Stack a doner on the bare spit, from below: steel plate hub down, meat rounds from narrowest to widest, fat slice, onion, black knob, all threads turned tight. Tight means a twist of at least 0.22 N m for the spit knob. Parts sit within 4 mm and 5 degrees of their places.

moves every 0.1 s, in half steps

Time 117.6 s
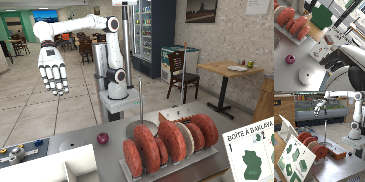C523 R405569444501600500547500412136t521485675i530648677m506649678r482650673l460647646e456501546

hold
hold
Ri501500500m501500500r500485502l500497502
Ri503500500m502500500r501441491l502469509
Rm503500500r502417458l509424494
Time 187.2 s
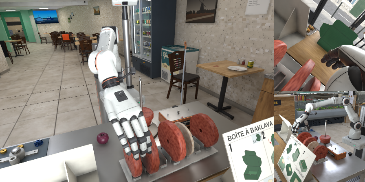C523 R495595373505600501552498415136t521476671i530657672m506658673r482658668l460655641e462515500

hold
hold
R501514506
R501532508500498500500
R501546506
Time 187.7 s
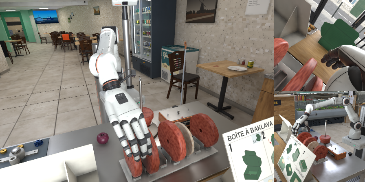C523 R496598374505600501552498415136t521476671i530657672m506658673r482658668l460655641e462515500

R499550504
R500556502
R500556502
R500552502
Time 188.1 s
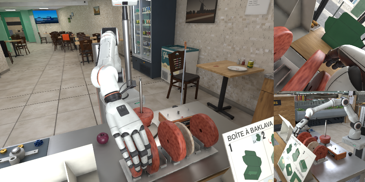C523 R496610374505600501553498415136t521476671i529657672m506658673r482658668l460655641e462517498

R499548504
R500538502
R500528502
R500512502i501501500
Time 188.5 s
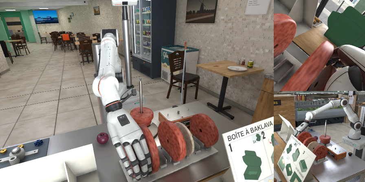C523 R496619374505600501552498415136t521476671i529657672m506658673r482658668l460655641e462519495

hold
hold
Rt500504502i500497502m500497502r500497502l500497502
R502498502t500510505i500491505m500491505r500492505l500492505
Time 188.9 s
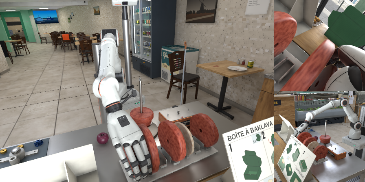C523 R496620374505600501552498415136t521478672i530656673m506656674r482657669l460653642e462519495

Rt500513505i500486506m500488504r500488504l500490507
Rt500513504i500485504m500487503r500487502l500491506
Rt501500500i500489501m500489500r500489501l500492504
Rt500497500m500499501r500499500l500492504
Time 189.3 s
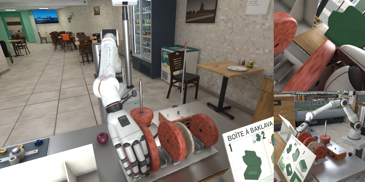C523 R496620374505600501553498415136t522483675i530638678m505645677r482643672l461640649e462519495

Ri500496499l500498501
Rt500513503i500496501m500497500r500499500l500498501
Rt500526505i500490502m500492500r500496501
Rt500533506i500486503m500488501r500494501
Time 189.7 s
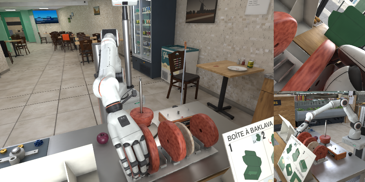C523 R496620375505600501552498415127t523490676i530630679m505648677r482644672l460638651e462519495

Rt499528504m501487501r501493501
Rt498530505i500489500m501480501l500498501
Ri500493499l500496502
hold
